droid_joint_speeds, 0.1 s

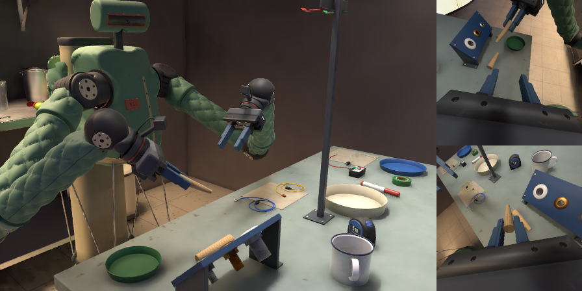R joints 18 54 11 112 -92 83 -20, 713 -498 187, 52 57 -64, 70 -71 -8, 21. L joints 60 5 -48 98 -102 78 -26, 717 -279 220, -7 -79 -60, -99 14 -7, 45. Torso joints 524. Camera 1184 -1161 501, -48 84 -27, 87 50 0

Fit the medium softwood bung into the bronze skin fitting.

[0.08, 0.11, -0.16, 0.06, -0.51, -0.11, 0.66, 1.00, 0.02, 0.01, 0.00, 0.00, 0.01, 0.03, 0.02, 0.59, 0.002]
